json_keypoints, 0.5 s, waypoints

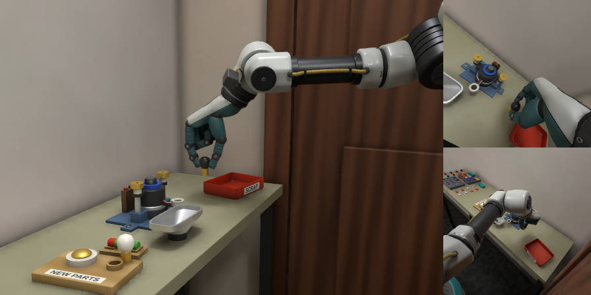R 436 -526 92, 0 0 -100, 93 -38 0, 8, tips 16 31 124, 15 63 125, 7 45 62, -10 43 56, -22 42 51. Base. Camera 412 359 284, -1 -98 -18, -100 1 0
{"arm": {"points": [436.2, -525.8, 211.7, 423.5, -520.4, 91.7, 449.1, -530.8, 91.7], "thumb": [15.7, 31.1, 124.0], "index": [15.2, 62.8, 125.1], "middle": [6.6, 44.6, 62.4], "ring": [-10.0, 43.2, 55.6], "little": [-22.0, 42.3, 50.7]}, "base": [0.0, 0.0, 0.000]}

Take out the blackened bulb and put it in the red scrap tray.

{"arm": {"points": [399.8, -596.6, 193.7, 394.4, -588.6, 73.7, 405.6, -605.2, 73.8], "thumb": [17.2, 48.8, 118.3], "index": [18.0, 45.9, 119.2], "middle": [6.5, 44.7, 62.4], "ring": [-10.1, 43.5, 55.5], "little": [-21.6, 42.2, 50.6]}, "base": [0.1, -0.3, 0.000]}
